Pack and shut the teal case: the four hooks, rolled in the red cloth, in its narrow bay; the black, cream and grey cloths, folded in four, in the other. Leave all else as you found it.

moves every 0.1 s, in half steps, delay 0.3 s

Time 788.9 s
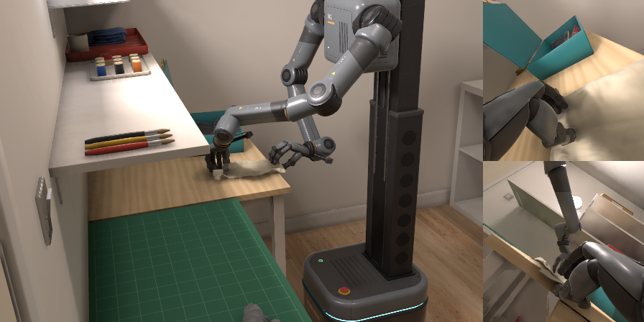C522 R523702722424553463452415477019t517528624i525563625m506563625r486564621e547640808 L469701713499600503547503412041t518483623i526425624m506426624r485431621e558624663

R503500499t500506499i500496499m500497499r501493500
R503500499t501514496i499491497m500495498r501493500
Rt500504500i499495500m500495500r500496500
Rt500501501r501494500
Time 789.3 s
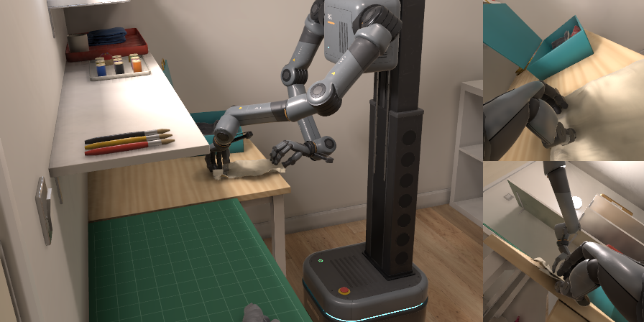C522 R524702722424553463452415477008t517534624i524558625m506558625r486559621e548640808 L469701713499600503547503412041t518483623i526425624m506426624r485431621e558624663

Rt500497501i500502500m500495500r500495500
Rm500494500
Rt500504499i500498499m500498499
Rt501514496i499490498m500498498
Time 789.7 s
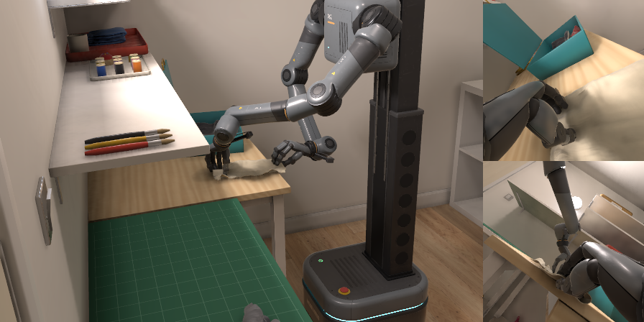C522 R524702722424553463452415477000t517537624i524555625m506554625r487552621e548640808 L469701713499600503547503412041t518483623i526425624m506426624r485431621e558624663

Rt503524491i499485495m500496496
Rt504527488i499484493m500493496
Rt504527488i499484493m500492496
hold
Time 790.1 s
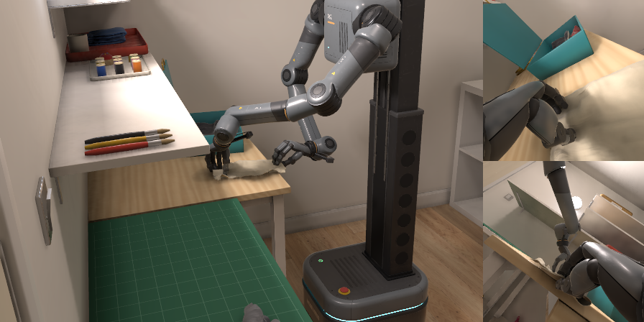C522 R524702722424553463452415477000t516538624i524554625m506552625r487548621e548640808 L469701713499600503547503412041t518483623i526425624m506426624r485431621e558624663

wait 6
R499498502 L499498497r500499500
R499492502502500497500 L501490496i500498500m500498500r500495500
R498488499503500495500 L501482498t500503500i500495500m500494500r499490500
R498484499503500495500 L501476498t500502500i500496500m500495500
R500482500503500495500 L501474498t500502500i500497500m500496500r499493500
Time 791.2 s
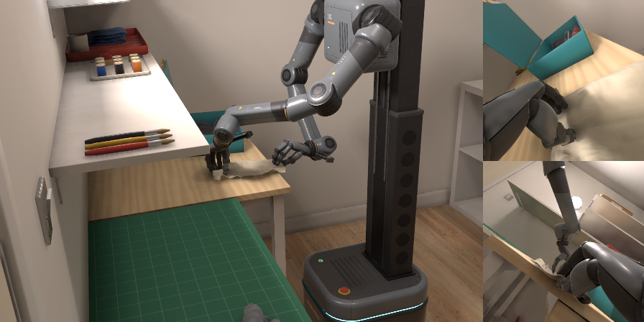C522 R524701722424554463452416477000t516539623i524553625m506553625r487548621e548640808 L469700712499600503547503412042t517484623i526425624m506426624r485431621e558624662

R500480500503500492500 L501476498r500497500
R497478501503502492500 L501478498
R497476501503502492500 L502478494
R500474500504500491500e483484515 L501480491502498501500
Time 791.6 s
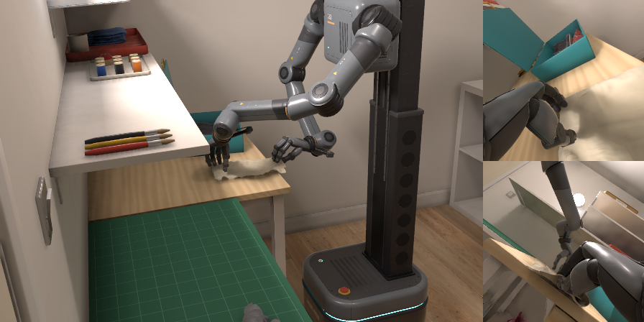C522 R524698722427558465448418474000t516539623i524553625m506553625r487548621e546638811 L470695712499600503547503412049t517486623i526421624m506420624r485421621e559623659

R500468500505500489500 L504480491
R498464499505502489500 L503480488502496501500
R498462499506502487500 L504482486503494502500m500501500r500501500
R500460500506500487500 L506482484503496502500e512496475
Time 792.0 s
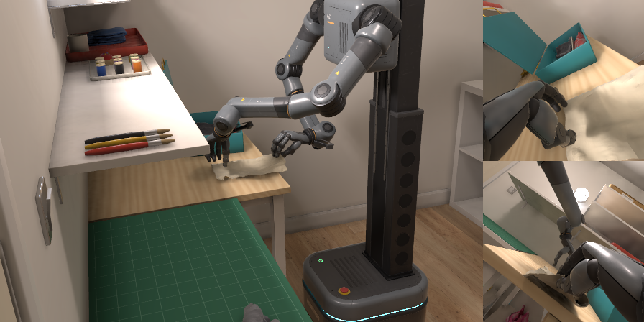C522 R524692722431564467442423472000t516539623i524553625m506553625r487548621e543635815 L470691711498600504547504412049t517486623i527421624m506420624r484420621e560623656

R500458500506502487500 L505480482503496502500t500499500m500499500
R497458501507502486500 L505480482503494502500i500501500m500501500
R498458499507502486500e486480514 L506482480503492502500i500500501m500500501
R498456499507502486500 L506484480503492502500i500501500m500501500
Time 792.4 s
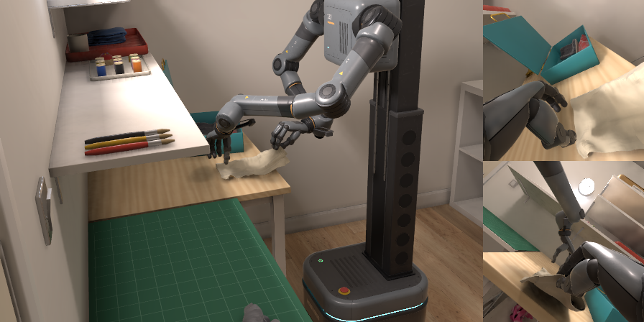C522 R524684723437572470435430469000t516539623i524553625m506553625r487548621e540631820 L471686708496600505550507414049t517486623i527421624m506421624r485421621e563622652

R498458499507502486500 L507484478504494501500i500500501
R500460500504502486500 L507484478504494501500i500501500m500501500
R500464500506502487500 L507484476503492502500r500501500
R498466499506500487500e489488505 L507484478505492503500
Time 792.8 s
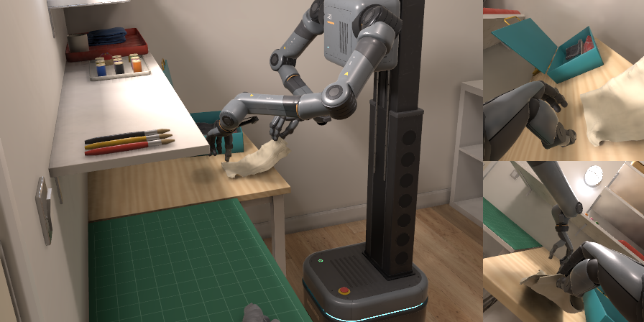C522 R524674723446580475427440467000t516540623i524553625m506553625r487548621e537627824 L472682703494600508555510417048t517485623i526421624m506421625r485421621e567622647

R497468501506500487500e488488504 L508486477505494503500
R499474502505502489500e492492502 L507488476503494502500
R500480500504502491500 L506486477503494502500
R500484500504502491500 L507488478503494502500t500496500i500502500m500502500
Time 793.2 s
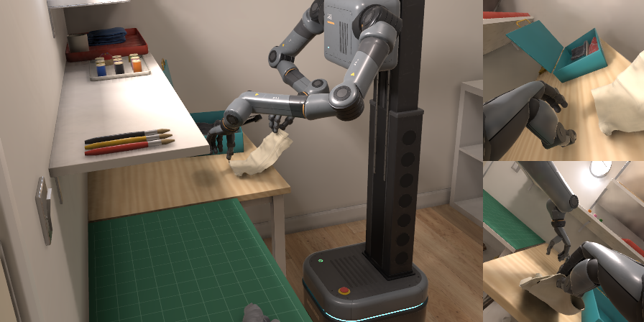C522 R524666723454586479421449464000t516540623i524553625m506553625r487548621e536625826 L474679698492599511559514420047t517485623i526422625m506421625r485422621e572622642

R502490501504500493500 L507488478503494502500t500498500i500501500m500501500r500501500
R503498502503500495500 L510490478503494502500t500497500i500502500m500501500
R506500502502502494500 L511490476503494502500t500500501i500501500m500501500
R511504502502504494500 L511490473503496502500
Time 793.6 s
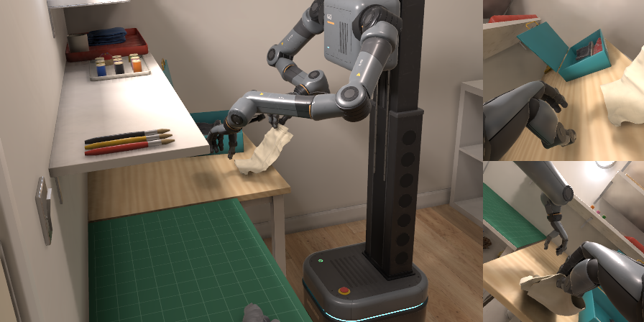C522 R524662723461590483417457464000t516540623i524554625m506553625r487548621e534623826 L475676693489599513562517424045t517484623i526423625m506422625r485422621e576622639

R512506503502502497500 L512492472503496502500t500499500r500501500
R516506506502502497500 L513490470503494502500t500500499
R518508505501502496500 L514492471503494502500r500501500
R521510504501502496500 L514492471503494502500
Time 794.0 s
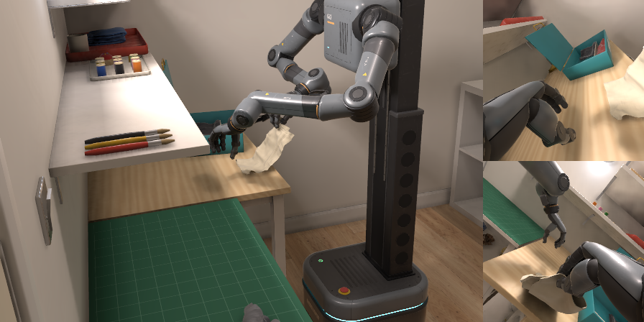C522 R526663724464592485415461464000t516540623i524554625m506553625r487548621e535624826 L477674688487598515565520427043t517483624i526424625m506423625r485423621e581621636

R518508505502502497500 L513494473503496502500r500501500
R518508505502502497500 L511494473502496504500t500496500i500503500m500502500
R517510504 L510494478502496504500t500499501i500501500m500501500r500501500
R514508504501500498500e499502497 L509496482t500497501i500502500m500501500
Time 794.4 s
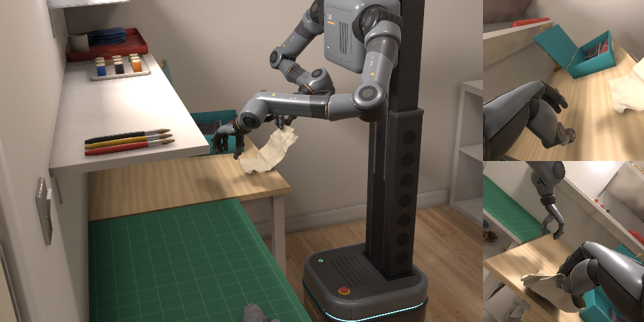C522 R530665725466593486414464465000t516540623i524554625m506553625r487548621e537626826 L480672681484597517568523430043t517483623i526424625m506424625r485423621e587620632

R511508502 L507496486502498501500t500501500i500499500
R506504502 L503498492
hold
R500500500
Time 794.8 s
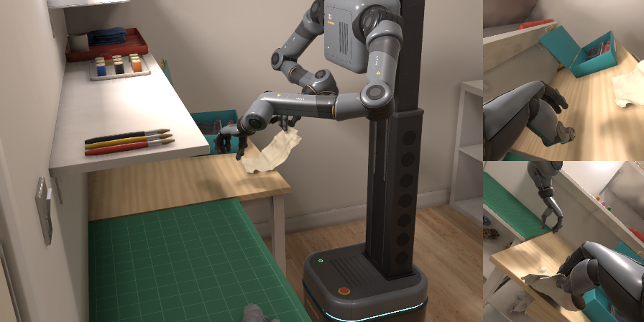C522 R533666726468594487413465465000t516540623i524554625m506553625r487548621e538627825 L482671677481597518569526432039t517481624i526426625m506425625r485424621e592619630

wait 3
R497504501501502498500
R494508501501502496500
R492512502502502494500
R489514505503504492500
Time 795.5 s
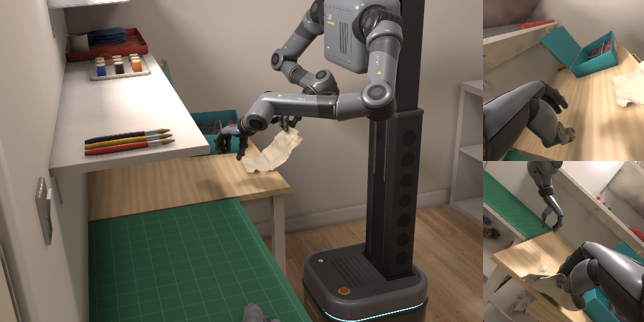C522 R533667726468594487413466465000t516540623i524554625m506553625r487548621e539627825 L483670676481597518569526433041t517482623i526425625m506425625r485424621e593619629

R487516506503504492500
R485520504504504491500
R483520503504504491500
R482520502504504491500
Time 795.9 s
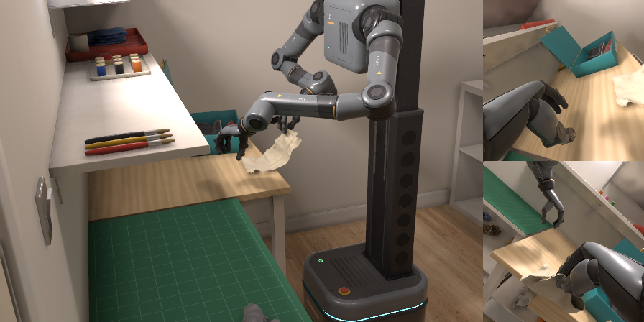C522 R532670726472595489411470466000t516540623i524554625m506553625r487548621e539627826 L483670676481597518569526432041t517482623i526425625m506425625r485424621e593619629

R482520502503504488500
R480518501503506488500
R479518503504504491500e491494496
R477518502502504489500e488490497
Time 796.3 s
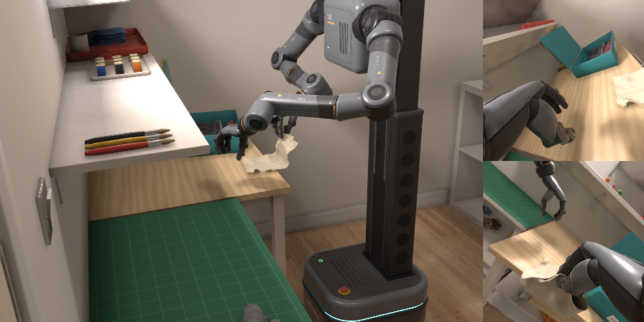C522 R528674727479597493408478468000t516540623i524554625m506553625r487548621e539627826 L483670676481597518569526432041t517482623i526425625m506425625r485424621e593619629

R474518502503504488500
R473518501504504486500
R471520500503504485500
R470518502504504486500
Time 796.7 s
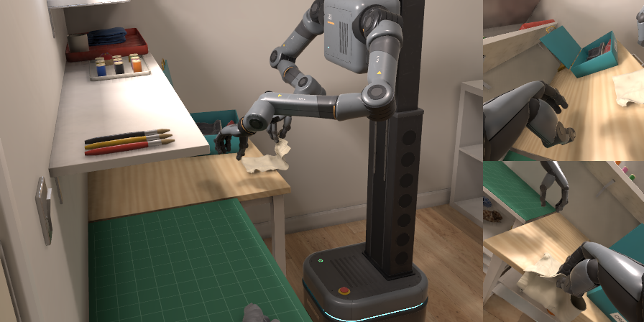C522 R524678727487599496405487471000t516540623i524554625m506553625r487548621e537626826 L483670676481597518569526432041t517482623i526425625m506425625r485424621e593619629

R470516502504504486500
R471516500503504488500
R471516500503504488500
R473514501503504488500
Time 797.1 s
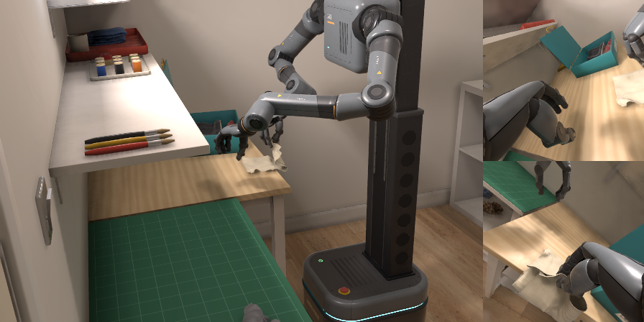C522 R518683728498600499404498473000t516540623i524554625m506553625r487548621e535625825 L483670676481597518569526433041t517482623i526425625m506425625r485424621e593619630

R477514499502502489500e486492493
R477514499502502489500
R477512499502502489500
R477512499502502489500
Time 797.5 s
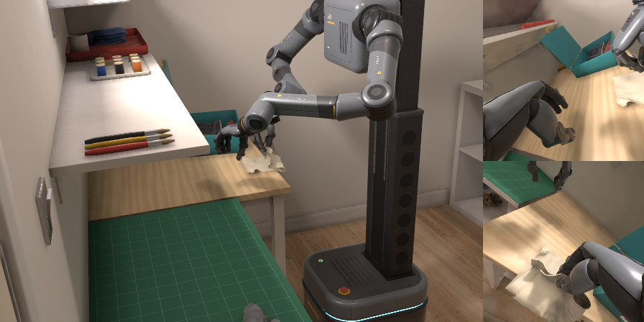C522 R512686728508600502403508476000t516540623i524554625m506553625r487548621e533624823 L483670676481597518569526432041t517482623i526425625m506425625r485424621e593619630

R477512499502502489500
R477512499502502489500
R477510499501502491500
R478510500501502491500
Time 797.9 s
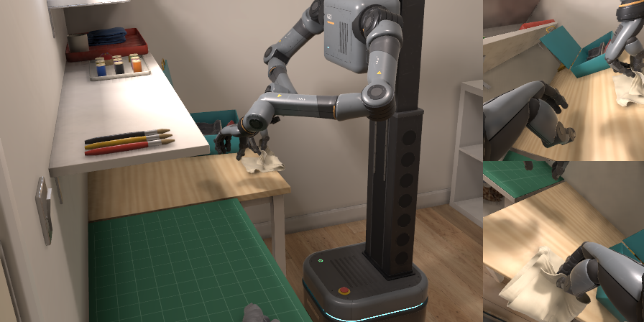C522 R507689727516599504404517478000t516540623i524554625m506553625r487548621e530623821 L483670676481597518569526432041t517482623i526425625m506425625r485424621e593619630

R481510499501502491500
R481508499502500494500
R484506499502500494500
R487506498502502494500
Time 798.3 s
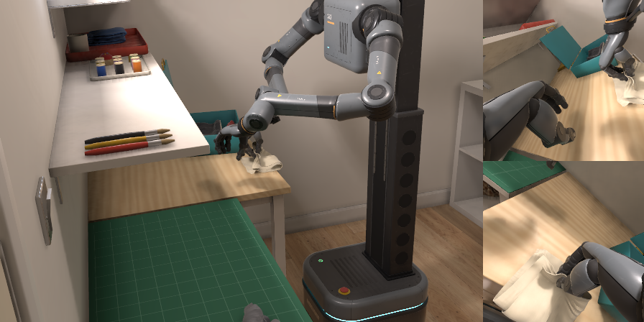C522 R502692727524597505405524479000t516540623i524554625m506553625r487548621e529622819 L483670676481597518569526432041t517482623i526425625m506425625r485424621e593619630

R488504499501502496500
R493502500
R496502499501500498500
hold
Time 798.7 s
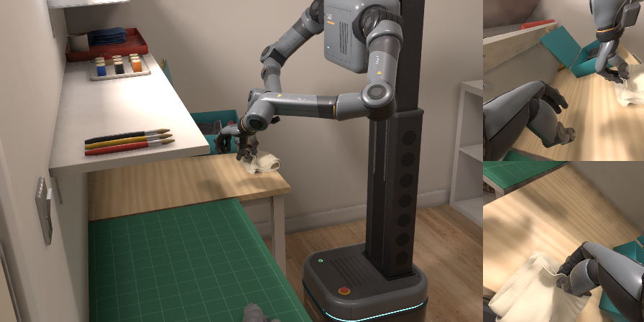C522 R498694727529596506407530480000t516540623i524554625m506553625r487548621e527622817 L483670676481597518569526432041t517482623i526425625m506425625r485424621e593619629

hold
hold
R501500498
R499502494499500497500
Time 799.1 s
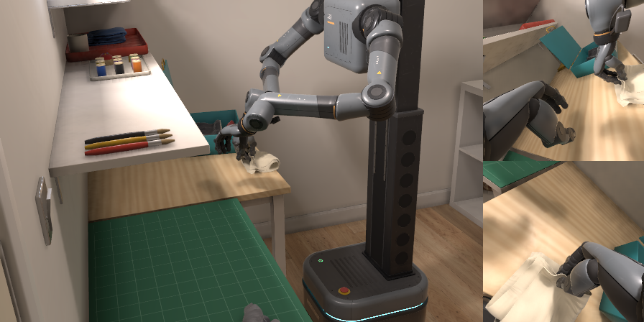C522 R497694727530595507407531481000t516540623i524554625m506553625r487548621e527622816 L483670676481597518569526432041t517482623i526425625m506425625r485424621e593619630

R498502492502500494500e489496488
R498502489502500494500e488494485
R498502489502500494500
R498502489501500496500
R498502492501500496500
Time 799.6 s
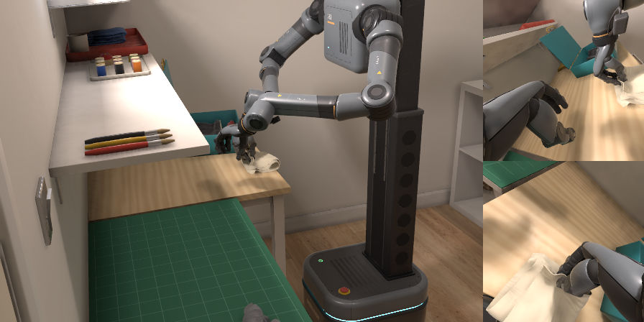C522 R497694726532594507408533481000t516540623i524554625m506553625r487548621e526621815 L483670676481597518569526432041t517482623i526425625m506425625r485424621e593619629

R499502494
hold
hold
hold
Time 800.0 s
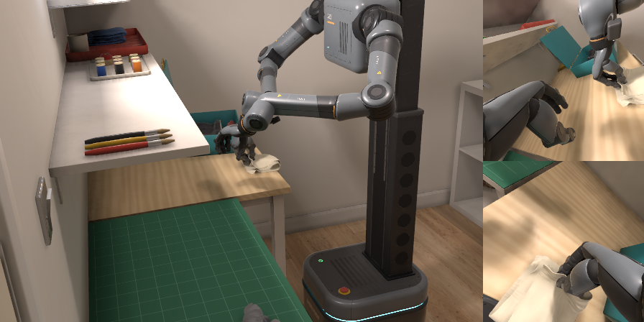C522 R497695723536593508409537481000t516540623i524554625m506553625r487548621e525621812 L483670676481597518569526432041t517482623i526425625m506425625r485424621e593619630

hold
R502500501t503522491i499486494m500493497r500501500
R503500502t502512496i499493497m500497498r500504500
R506498502t501496499i500505499m500506499r499513501
R506498502t500497500i500502499m500503499r499507500
R506498502t500491501i501507499m500508500r499507499
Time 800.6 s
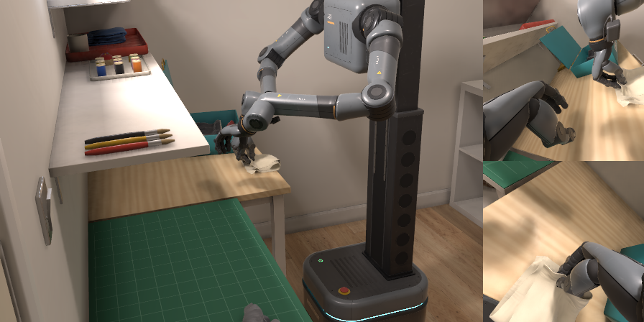C522 R497695723536593508409537481000t516540623i524554625m506553625r487548621e524621811 L483670676481597518569526432041t517482623i526425625m506425625r485424621e593619630

R506498502t500494501i500504500m500504501r500503499
R506496502t500491500i501508500m500508500r499509500
R504496501t500497500i500502500m500502500r500504500
R500492500t500494500i501506500m500506500r499507500
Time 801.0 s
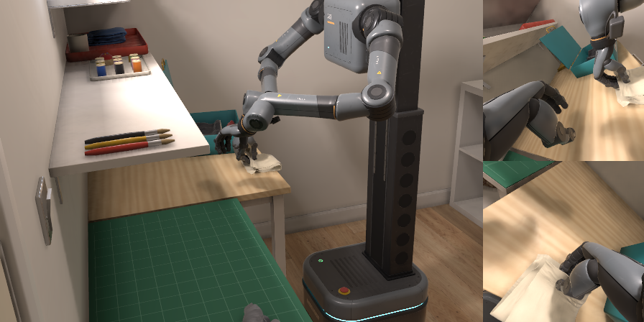C522 R498695723536593508409537481008t516535623i525559624m506559624r486558621e525622812 L483670676481597518569526432041t517482623i526425625m506425625r485424621e593619630

R496486499t500497500i500503500m500503500r500503500
R491480499t500495500i500505500m500505500r500505500
R489476498t500497500r500502500
R489474495t500497500r500502500
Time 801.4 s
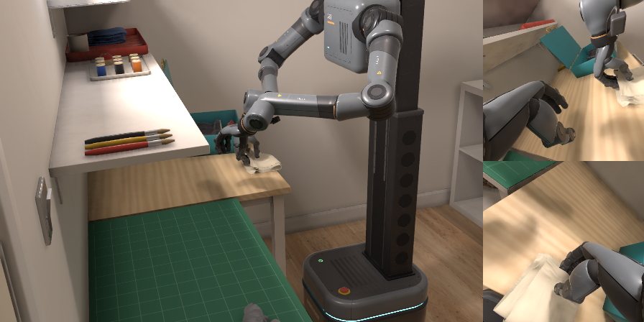C522 R499693724536593508409537481020t517529623i525565624m506565624r486566621e525621813 L483670676481597518569526432041t517482623i526425625m506425625r485424621e593619630

R489472495i500502500m500502500r500502500
R491476499
R496484499
R497492501
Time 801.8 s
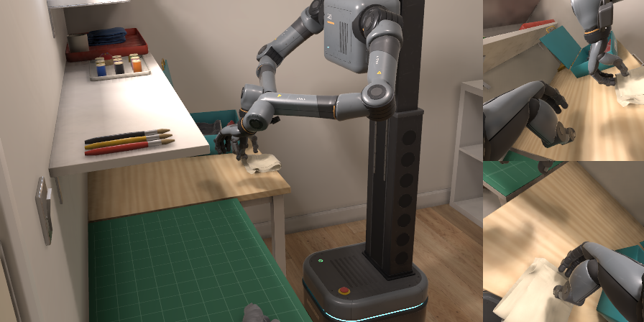C522 R496688723536593508409537481027t516525623i526569624m506569624r485569621e524620812 L483670676481597518569526432041t517482623i526425625m506425625r485424621e593619630

hold
hold
hold
R502496501499500502500t500498500i500501500m500501500r500501500
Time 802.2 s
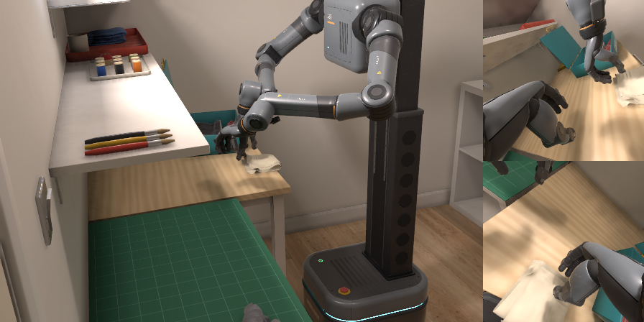C522 R495685723536593508409537481029t516524623i526570624m506570624r485570621e523619813 L483670676481597518569526432041t517482623i526425625m506425625r485424621e593619630

R503494499498500503500t500497500i500502500m500502500r500502500
R504494501497498508500m500502500
R508496503497498512500t500497500i500503500m500503500r500502500
R512494503496498517500m500502500r500502500
R514494504496496521500t500498500i500502500m500502500r500502500
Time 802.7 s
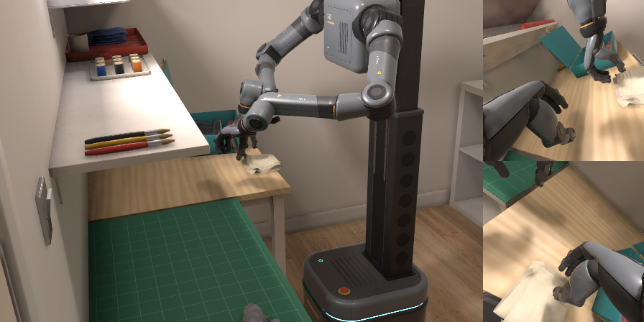C522 R496684723534594507408535480032t516522623i526571624m506571624r485572621e523618813 L483670676481597518569526432041t517482623i526425625m506425625r485424621e593619630

R514496504493494524500r500502500
R517498504492496526500t501498500i500502500m500502500r500502500e512502522
R517496504492496526500e514504522
R518496505493494529500t500497500i500502500m500502500r500502500e520508521
